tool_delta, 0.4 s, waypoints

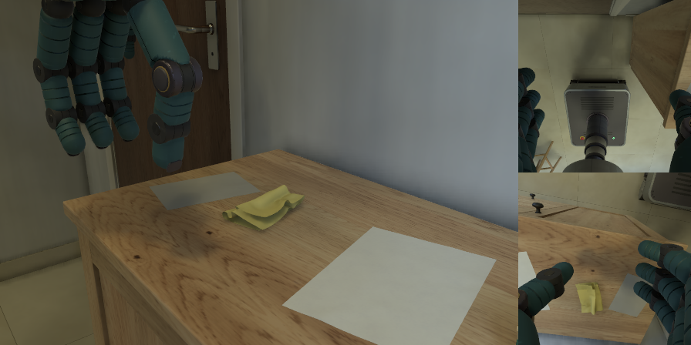R -146 138 523, 1 100 0, -74 0 68, 99, tips 0 -65 232, 37 62 234, 0 62 235, -37 62 234. L -249 93 984, 0 100 0, 61 0 -80, 202, tips 0 120 232, 37 -117 234, 0 -117 234, -37 -117 234. Camera 279, -1 34 94, 100 2 0

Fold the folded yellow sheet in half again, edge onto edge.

done
